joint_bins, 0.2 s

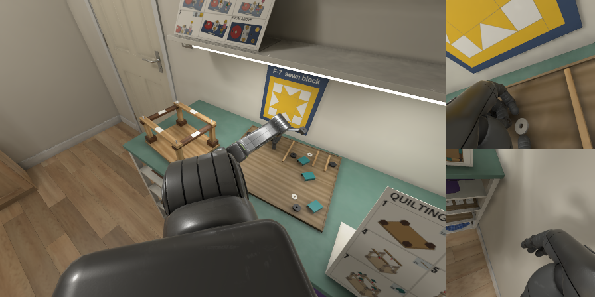R joints 119 101 -112 137 -105 83 -133, 277 -376 204, -25 4 -97, 95 -16 -26, 96, tips 15 -12 123, 21 106 124, 4 106 125, -13 107 122, -28 104 102. L joints 9 45 18 71 12 -68 46, 382 696 3, 1 1 -100, -37 -93 -1, 18, tips 17 -24 106, 17 -70 107, 6 -44 74, -10 -40 66, -21 -39 59. Torso joints 365. Base. Head 79 44. Camera 6 81 621, 14 71 -69, 98 -19 0

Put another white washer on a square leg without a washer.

128 128 128 128 128 128 128 255 128 128 128 128 128 128 128 128 128 128 128 128 128 128 128 128 129 128 127 131 129 125 50 128 128 128 128 128 128 128 128 128 128 128 128 128 128 128 128 128 128 128 128 128
